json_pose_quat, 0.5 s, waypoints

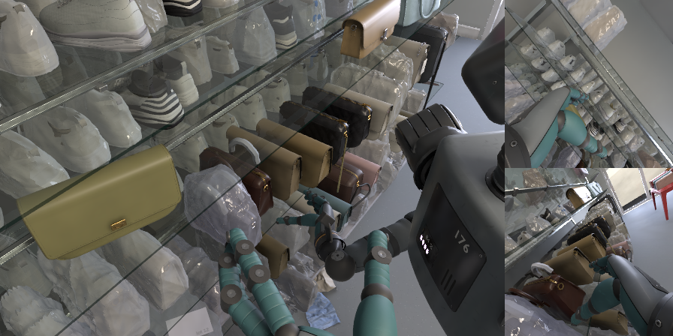R 233 -374 120, 65 -70 -30, -73 -68 1, 96, tips 15 -11 123, 21 104 125, 4 104 126, -13 104 122, -28 103 103. L 329 103 602, -3 -100 6, -99 3 -10, 96, tips 15 12 123, 21 -106 124, 4 -106 125, -13 -107 122, -28 -104 102. Camera 386 299 866, -6 -74 -66, -99 10 -3
{"right": {"position": [0.233, -0.374, 0.120], "rotation": [0.240, 0.741, -0.317, 0.541], "gripper": 0.096, "thumb": [0.015, -0.011, 0.123], "index": [0.021, 0.104, 0.125], "middle": [0.004, 0.104, 0.126], "ring": [-0.013, 0.104, 0.122], "little": [-0.028, 0.103, 0.103]}, "left": {"position": [0.329, 0.103, 0.602], "rotation": [0.499, 0.451, -0.514, 0.533], "gripper": 0.096, "thumb": [0.015, 0.012, 0.123], "index": [0.021, -0.106, 0.124], "middle": [0.004, -0.106, 0.125], "ring": [-0.013, -0.107, 0.122], "little": [-0.028, -0.104, 0.102]}}

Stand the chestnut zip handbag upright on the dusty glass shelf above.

{"right": {"position": [0.279, -0.434, 0.108], "rotation": [0.243, 0.729, -0.319, 0.555], "gripper": 0.082, "thumb": [0.015, -0.001, 0.126], "index": [0.021, 0.099, 0.126], "middle": [0.004, 0.103, 0.126], "ring": [-0.013, 0.102, 0.122], "little": [-0.028, 0.101, 0.104]}, "left": {"rotation": [0.498, 0.451, -0.515, 0.533]}}
